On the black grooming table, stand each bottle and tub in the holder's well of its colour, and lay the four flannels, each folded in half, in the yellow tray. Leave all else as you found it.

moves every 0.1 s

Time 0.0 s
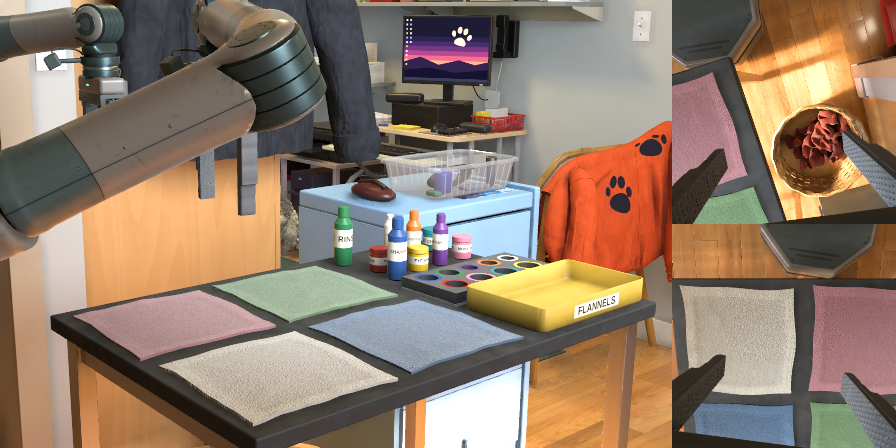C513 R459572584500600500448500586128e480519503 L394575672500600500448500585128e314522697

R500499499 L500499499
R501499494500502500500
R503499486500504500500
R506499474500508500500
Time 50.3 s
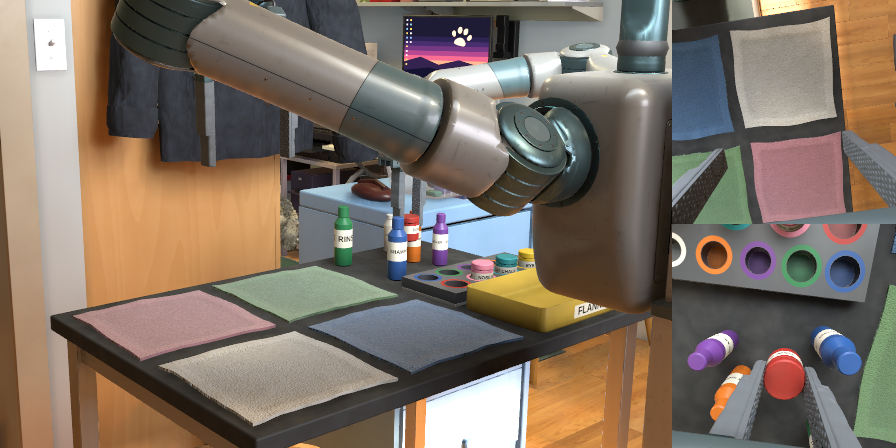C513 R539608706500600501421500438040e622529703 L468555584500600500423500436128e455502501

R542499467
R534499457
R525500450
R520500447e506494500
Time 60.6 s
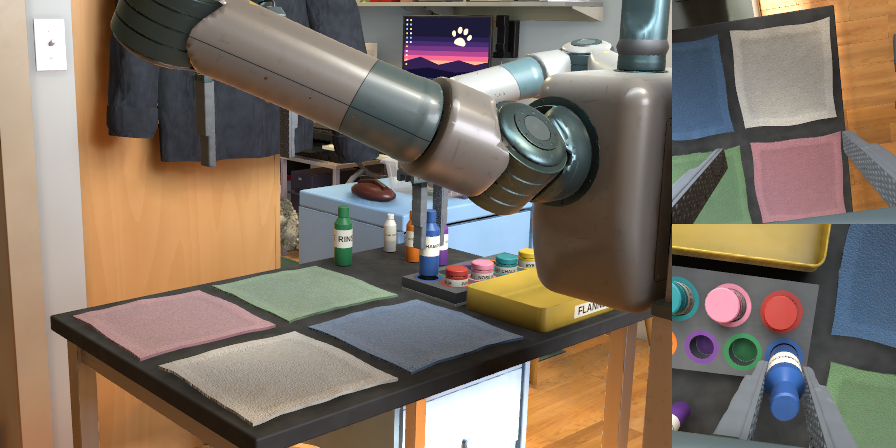C513 R544610673500600500422500438036e622527703 L468555584500600500423500436128e455502501

R501505500
R501506500
R501506500
R502506500
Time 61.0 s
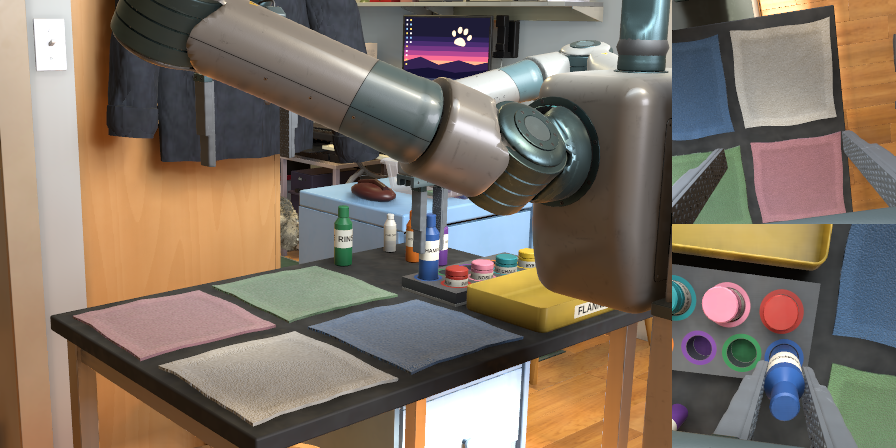C513 R544612673500600500422500438036e622528703 L468555584500600500423500436128e455502501

R502506499
R502507499
R501506500
R501505500
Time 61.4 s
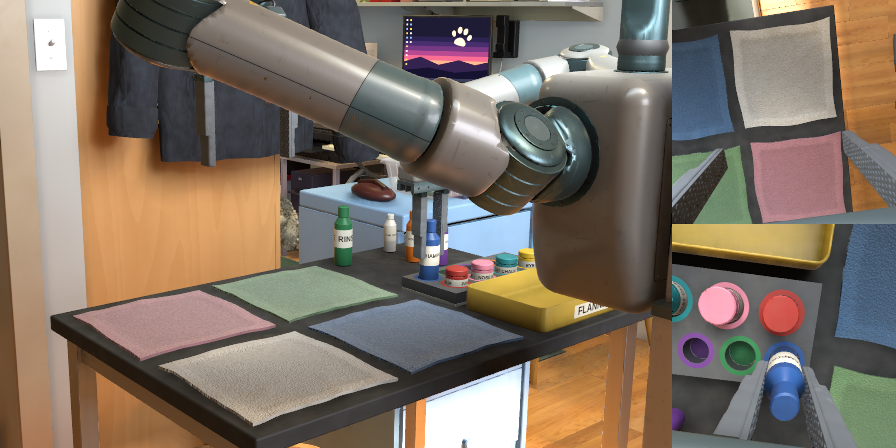C513 R545614673500600500422500438036e622529704 L468555584500600500423500436128e455502501

R501503500
R501502500
R501502500
R501503500
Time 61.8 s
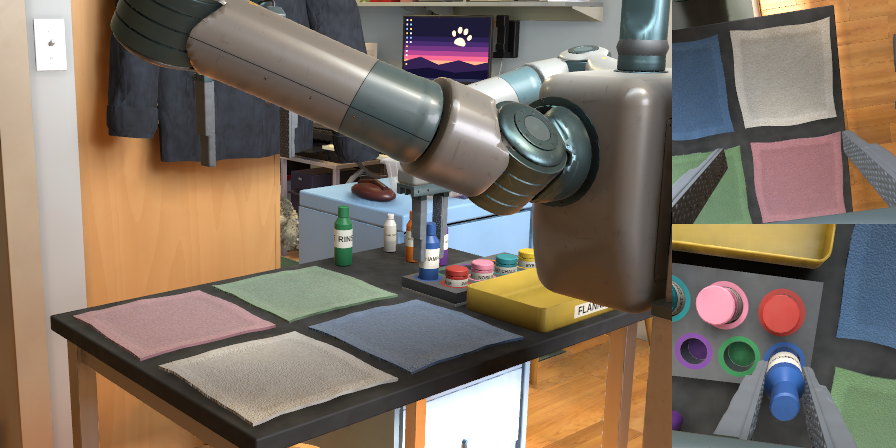C513 R544616673500600500422500438036e622530704 L468555584500600500423500436128e455502501

hold
R501502499
hold
R501499500
hold
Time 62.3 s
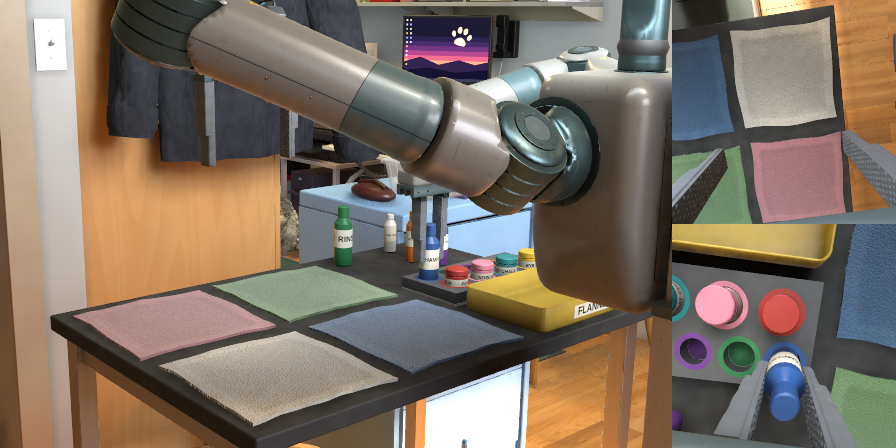C513 R544616673500600500422500438036e622530704 L468555584500600500423500436128e455502502

hold
hold
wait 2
R501499499500500500516
hold
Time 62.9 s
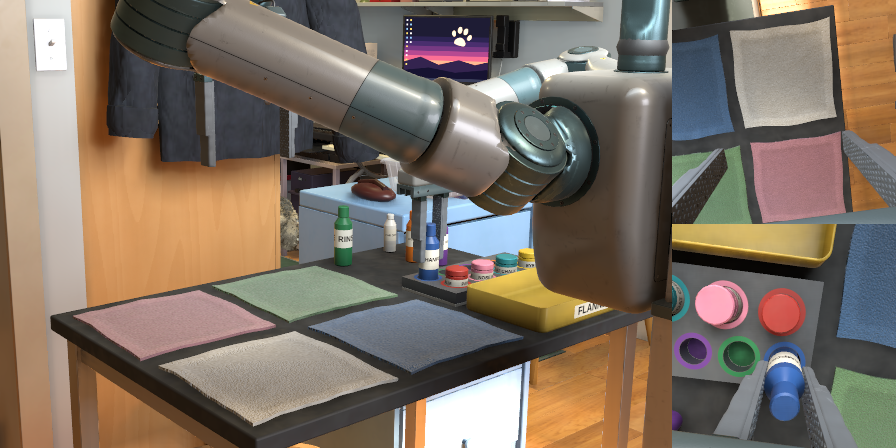C513 R544616673500600500422500438044e622530704 L468555584500600500423500436128e455502501

hold
hold
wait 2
R500491501
R498484504500501500505
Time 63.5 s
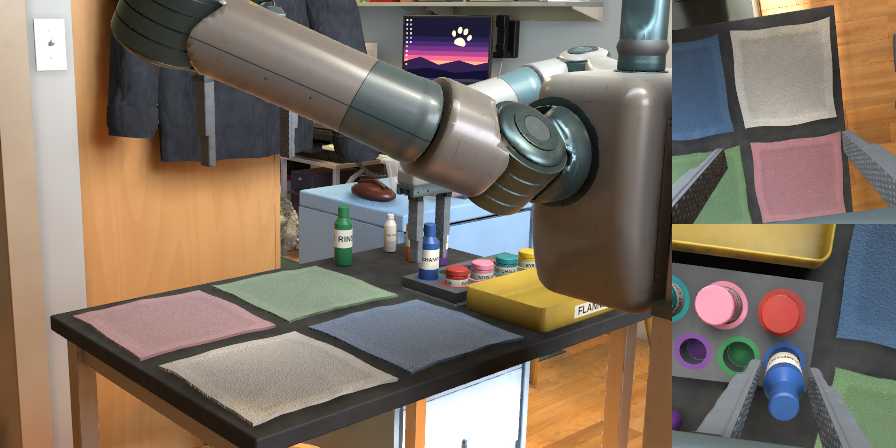C513 R544616673500600500422500438052e622530704 L468555584500600500423500436128e455502501

R488481516
R477485529500501500507
R467490539
R461495545
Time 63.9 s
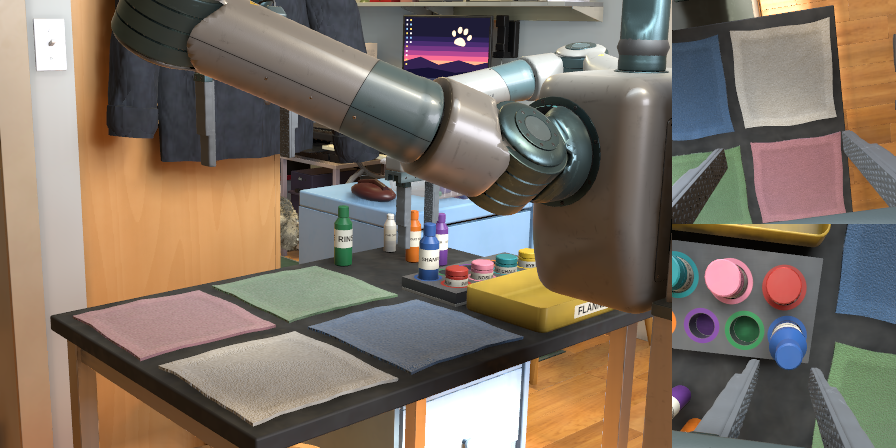C513 R538610681500600499421500439059e619529703 L468555584500600500423500436128e455502501

R459497547e470506492
R459498548e466507490
R458499549e461506487
R458500549e457508484
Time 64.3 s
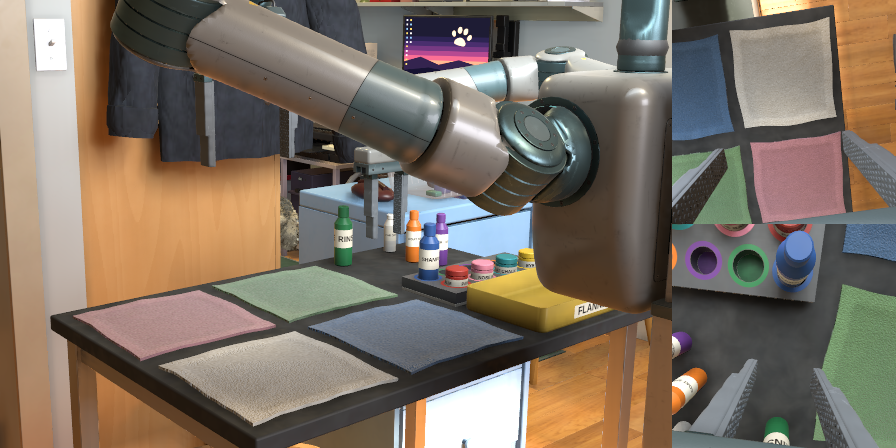C513 R524610697501600499421500439059e608531700 L468555584500600500423500436128e455502501

R458500549e453512481
R459500548
R464506542
R470514534
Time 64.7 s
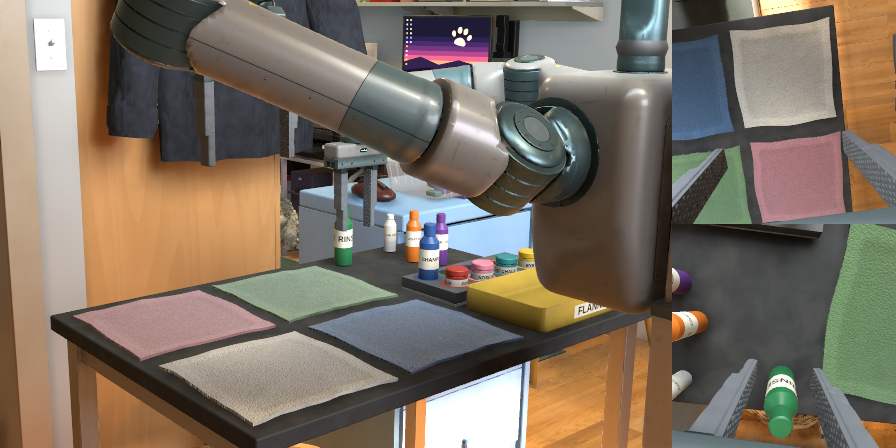C513 R509610713501600498421499439059e592535693 L468555584500600500423500436128e455502501

R481520522
R491521511
R498515504
hold
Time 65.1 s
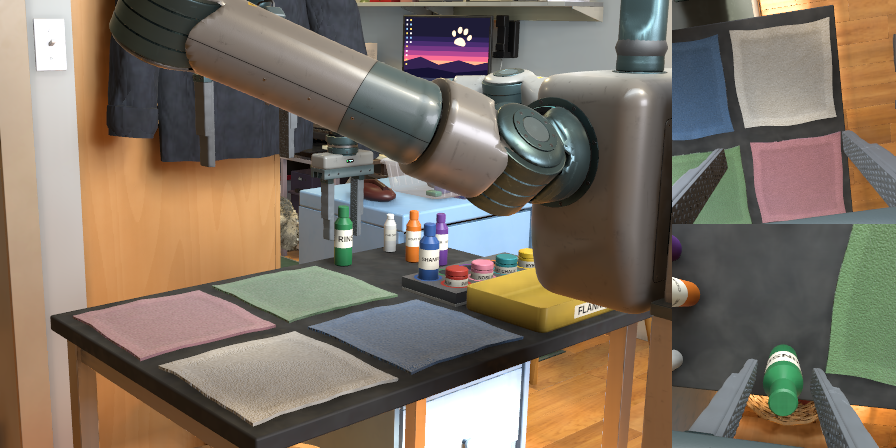C513 R504616718500600499421500439059e584541688 L468556584500600500423500436128e455502501

hold
hold
hold
R502499500501500500495
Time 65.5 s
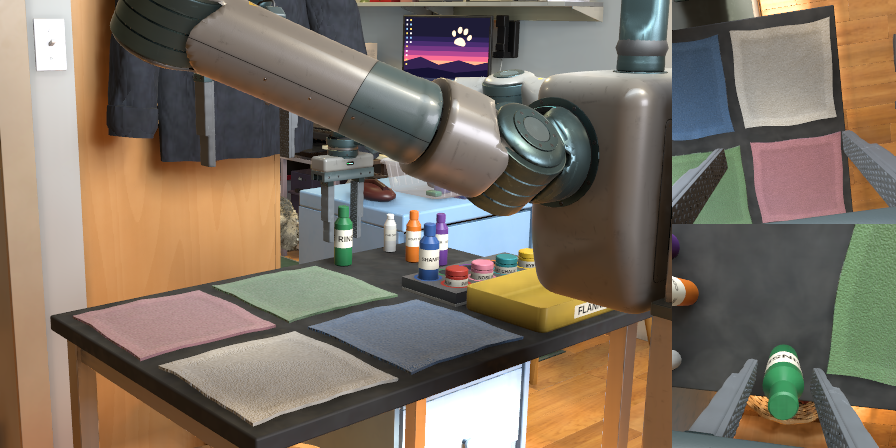C513 R504618719500600500421500439059e584541689 L468555584500600500423500436128e455502501

R502499500
R502499500500500500495
hold
R501499499500500500495
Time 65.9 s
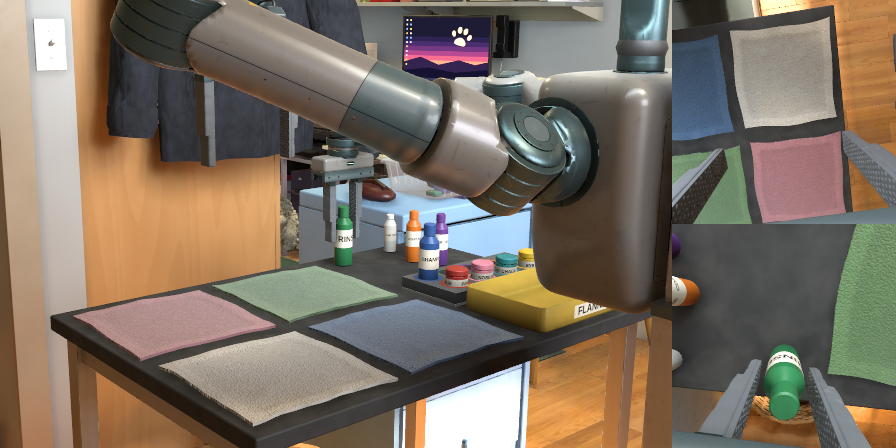C513 R504618719500600500421500439045e584541689 L468555584500600500423500436128e455502501

hold
R501499500500500500495
hold
R502499500500500501495
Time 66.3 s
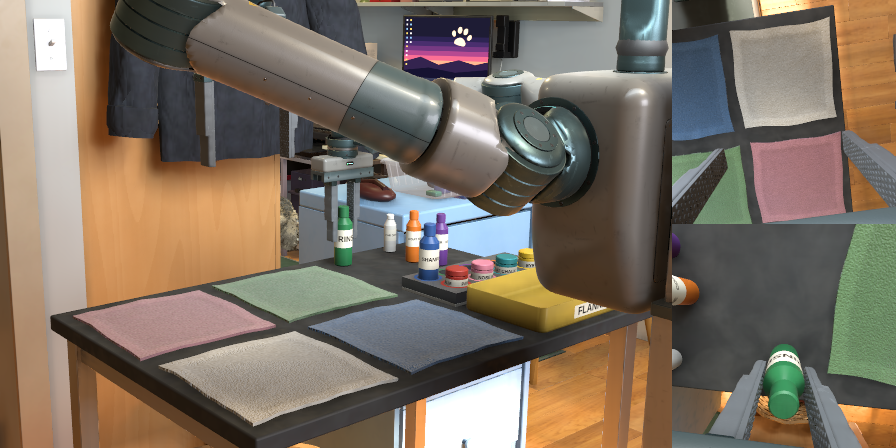C513 R504618719500600500421500439037e584541688 L468555584500600500423500436128e455502501

R502499499
R502499499500500500495
hold
hold
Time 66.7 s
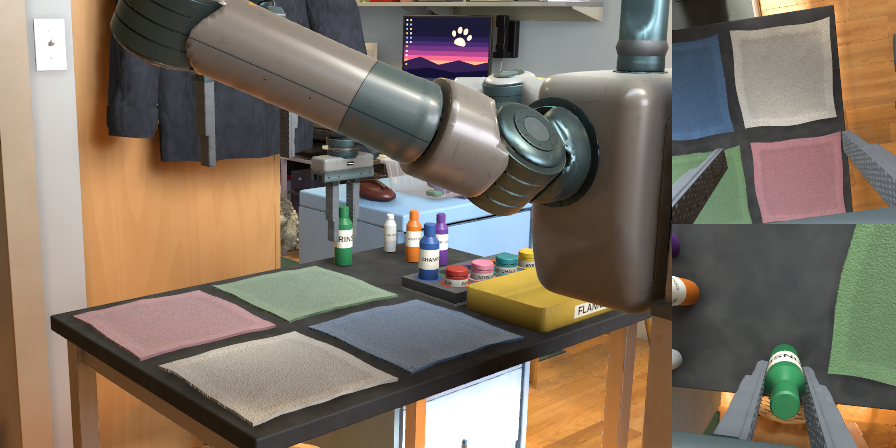C513 R504618719500600500421500439036e584541689 L468555584500600500423500436128e455502501

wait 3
R502499499
hold
R503499499
hold
hold
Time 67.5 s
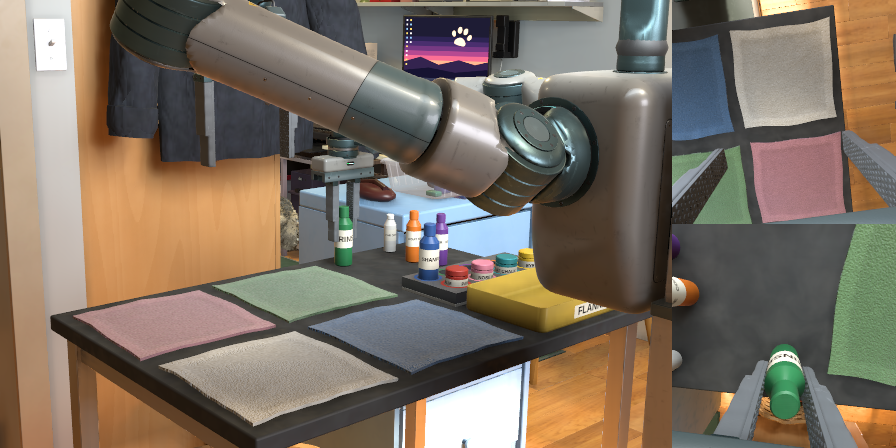C513 R504618719500600500421500439036e584541689 L468555584500600500423500436128e455502501

hold
hold
R501490499
R502480499
R505469497500499501500
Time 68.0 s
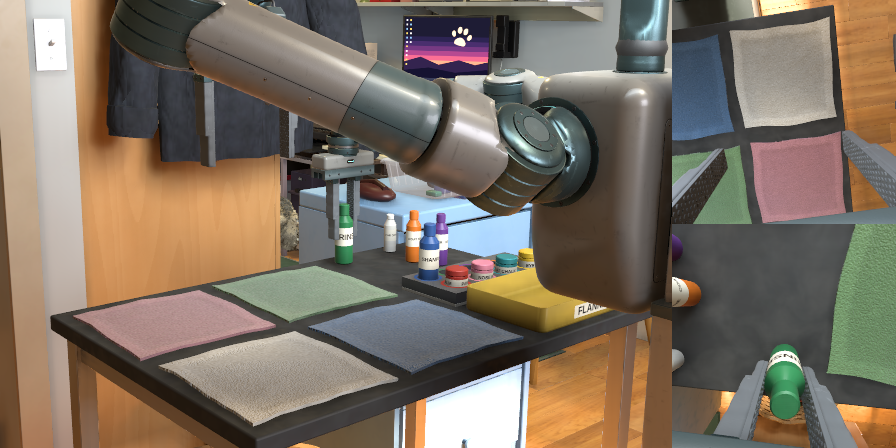C513 R504615719500600500421500439036e584540689 L468555584500600500423500436128e455502501

R513464494
R527472486
R540482479
R549493474
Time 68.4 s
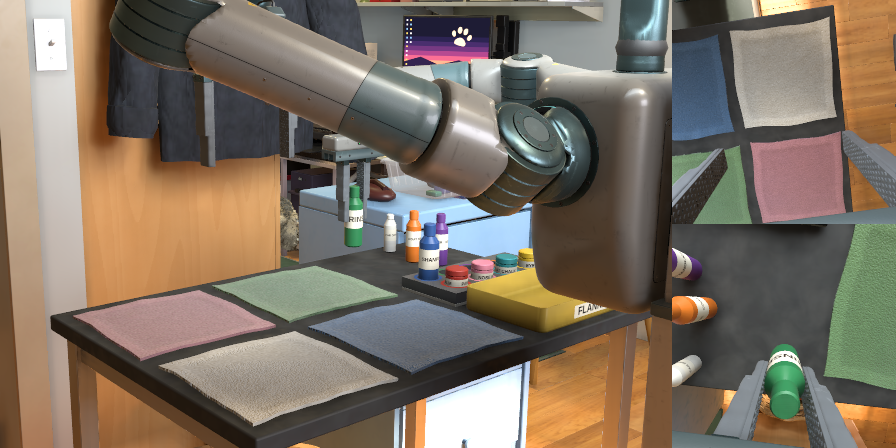C513 R511606715499600501421500438036e595533694 L468555584500600500423500436128e455502501

R553497472
R555499470e553491519
R555499470e552492516
R554500468e550494513
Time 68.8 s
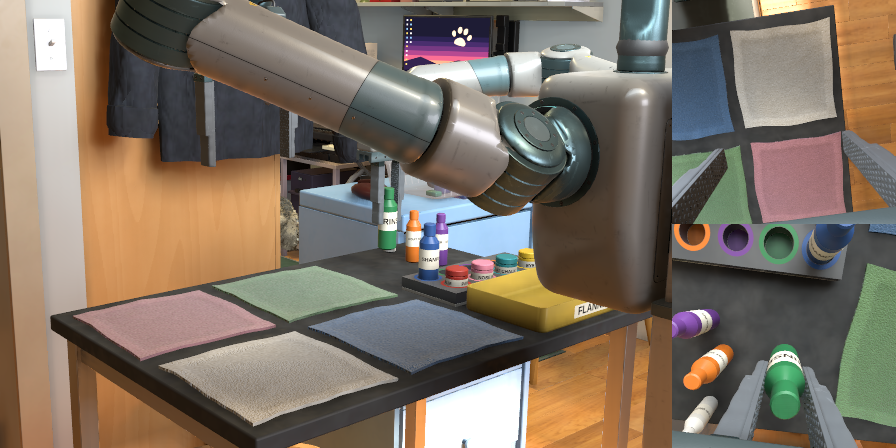C513 R529606705499600501422500438036e614529702 L468555584500600500423500436128e455502501

R553500467e546494510
R551500464
R547500461
R542500459
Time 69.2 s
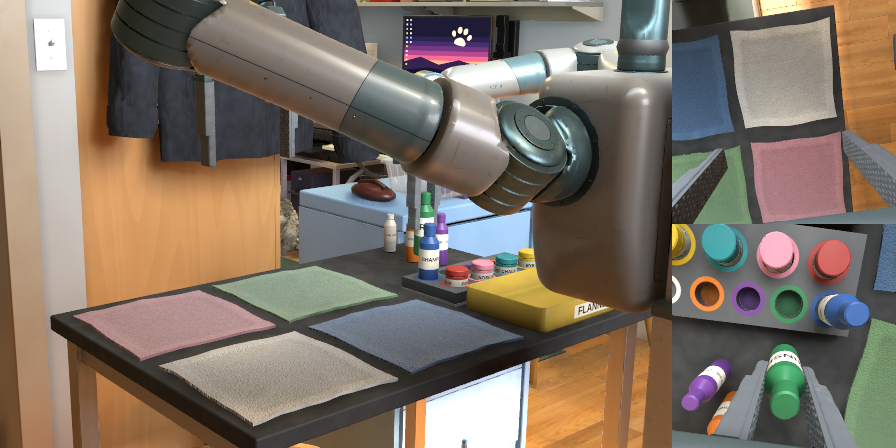C513 R545606694499600501421500438036e630527704 L468555584500600500423500436128e455502501

R537502460
R527507469
R517512480
R508510490
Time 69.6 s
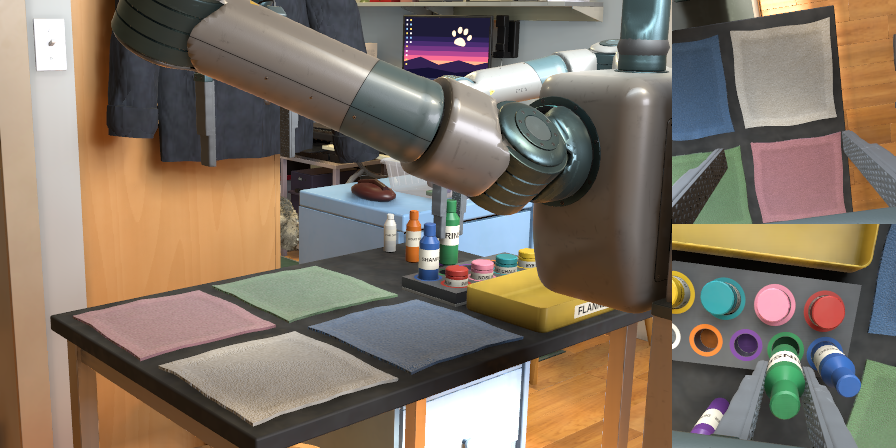C513 R555608683499600500421500438036e637527705 L468555584500600500423500436128e455502501

hold
R502501498
hold
hold
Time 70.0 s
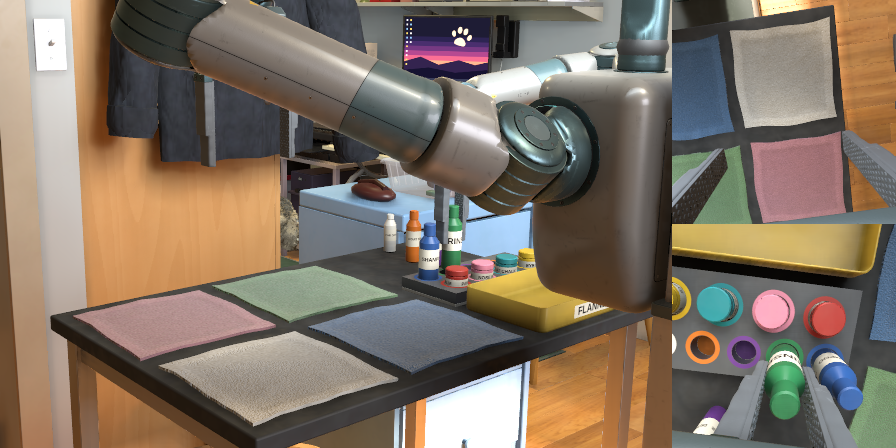C513 R556609682500600500421500438036e637528705 L468555584500600500423500436128e455502502

hold
hold
R500499500
hold
hold
R500499500
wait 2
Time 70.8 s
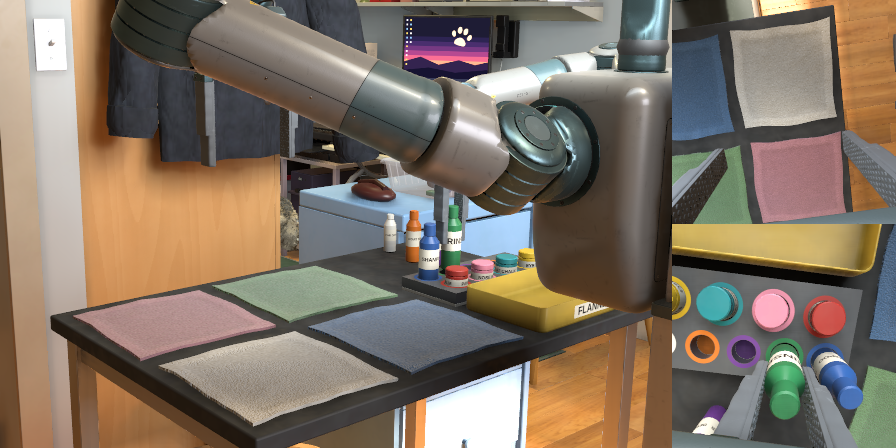C513 R556609682500600500421500438036e637528705 L468555584500600500423500436128e455502501

R501499499
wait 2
R500501500
R500503500
R500505500
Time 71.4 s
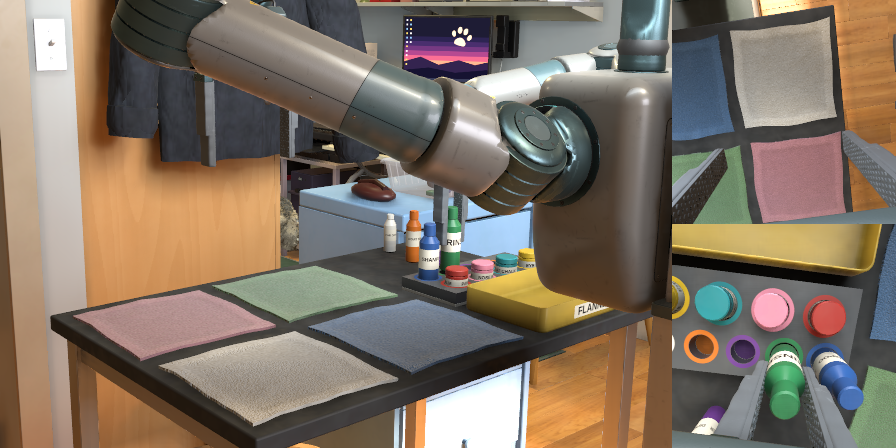C513 R555610682500600500421500438036e636529705 L468555584500600500423500436128e455502501

R500505499
R501506499
R501506500
R501506500
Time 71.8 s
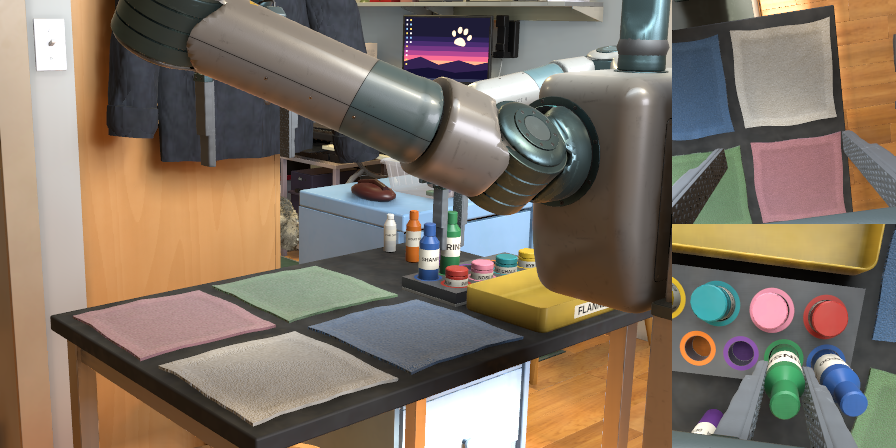C513 R555613682500600500421500438036e636530706 L468555584500600500423500436128e455502501

R501506500e498501500
R501506500
R501505499
R501504499
